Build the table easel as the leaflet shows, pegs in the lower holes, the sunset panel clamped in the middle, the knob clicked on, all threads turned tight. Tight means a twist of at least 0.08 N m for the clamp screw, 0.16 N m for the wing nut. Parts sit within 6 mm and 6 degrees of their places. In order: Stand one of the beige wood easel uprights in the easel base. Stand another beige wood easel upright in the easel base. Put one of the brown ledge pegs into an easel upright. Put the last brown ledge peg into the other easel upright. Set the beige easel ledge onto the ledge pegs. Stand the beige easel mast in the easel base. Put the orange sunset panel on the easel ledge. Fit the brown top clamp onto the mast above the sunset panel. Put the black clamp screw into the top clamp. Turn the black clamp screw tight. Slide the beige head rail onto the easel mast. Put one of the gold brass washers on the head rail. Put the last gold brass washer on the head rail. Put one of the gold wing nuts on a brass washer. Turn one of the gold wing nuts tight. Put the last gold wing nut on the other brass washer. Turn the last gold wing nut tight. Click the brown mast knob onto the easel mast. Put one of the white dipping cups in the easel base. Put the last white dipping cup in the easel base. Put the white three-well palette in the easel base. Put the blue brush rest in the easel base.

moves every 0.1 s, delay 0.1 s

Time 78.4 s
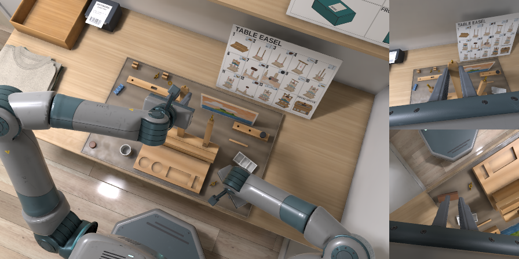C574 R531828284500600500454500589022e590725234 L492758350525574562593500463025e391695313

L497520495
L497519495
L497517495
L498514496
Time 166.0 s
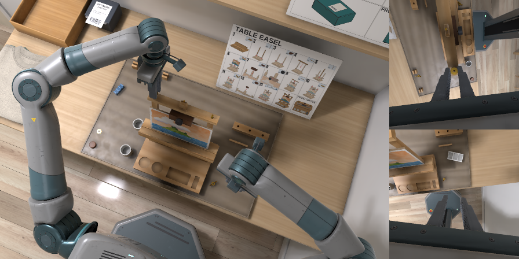C574 R531776285500600500580500440034e593727230 L468775357492598480464479409019e395725341

hold
hold
hold
hold
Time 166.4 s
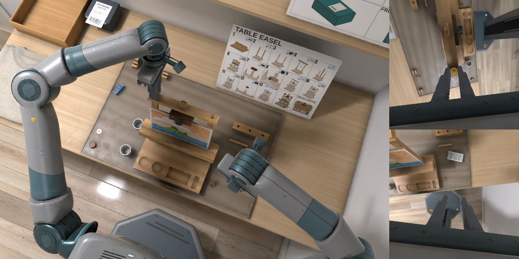C574 R531776285500600500580500440034e593727230 L468776357492598481464479409019e394725341

L499500499
L499501498
L499503498
L499505498
L498506498
L498506498e500501501
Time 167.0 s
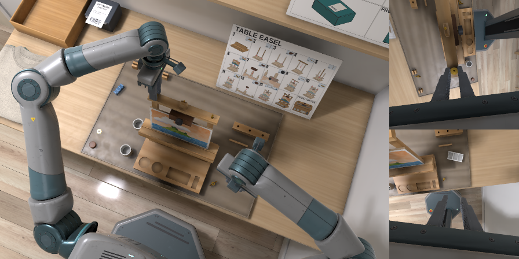C574 R531776285500600500580500440034e593727230 L468778357492598481464479409019e394725341

L498505498
L499503498
hold
hold
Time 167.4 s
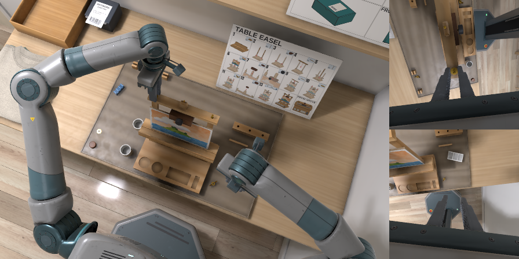C574 R531776285500600500580500440034e593727230 L468779356492598481464479409019e393725341

hold
L499500499500500500519
hold
hold
L499499499
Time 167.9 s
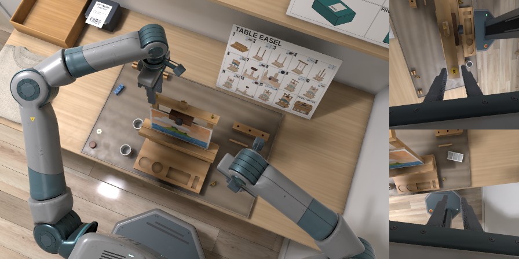C574 R531776285500600500580500440034e593727230 L468780356492598481464479409038e393725341

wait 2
L500494500
L499489501
L493481502501500499500
L483478502502500499500
L467484500504499498500e469494493
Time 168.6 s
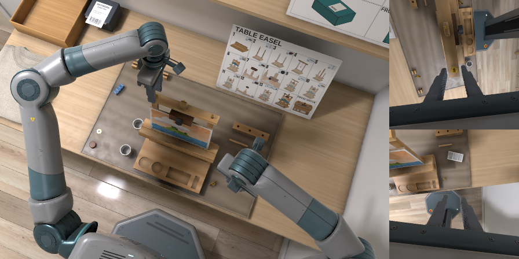C574 R531776285500600500580500440034e593727230 L467777357492598481464479409038e393725341

L453496497506499498506e451499492
L443517491506498498500e436509494
L440535487506498498500e430519495
L441551483505498499500e431527496
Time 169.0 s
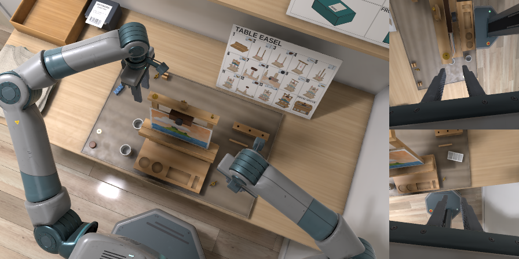C574 R531776284500600500580500440034e593727230 L455775357495599486464485408044e380724338

L445559481504498499500e435532496
L448564480503498499500e440536495
L451566481503498499500e444539494
L453569482503498499500e448542493
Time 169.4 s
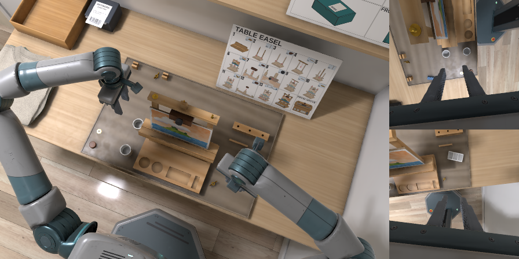C574 R531775285500600500580500440034e593727230 L437792351497600492466491406044e357733336

L455570483502498499500e451543491
L456571485502498499500
L456571488502498499500
L457572492503498499500
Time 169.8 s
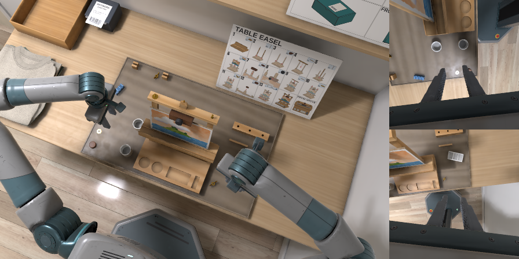C574 R531776285500600500580500440034e593727230 L422815346498600495468494405044e341747333

L458572497503497499500
L462567505503497499500e467541483
L466560511503497499500e474533484
L474545515
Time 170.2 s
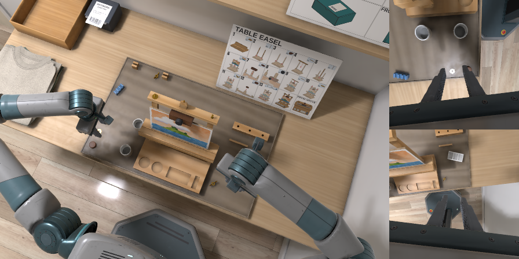C574 R531775285500600500580500440034e593727230 L409838345499600497471497404044e327762328

L481531514502499500500
L489516510502499500500
L495507505
hold
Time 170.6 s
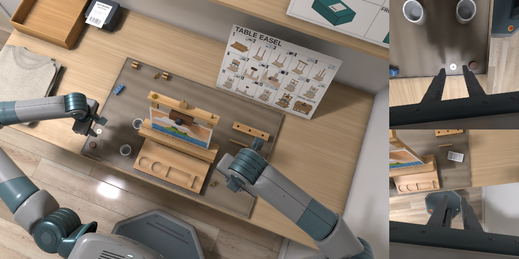C574 R531775285500600500580500440034e593727230 L402851350500600499473499404044e322769325

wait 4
L501499499
hold
hold
L501502499500500500481
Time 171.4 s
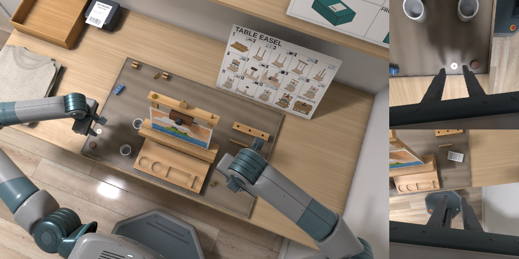C574 R531775285500600500580500440034e593727230 L401852350500600500473500404044e322769325

L501507498
L501514498
L500520498
L500522499e502511504
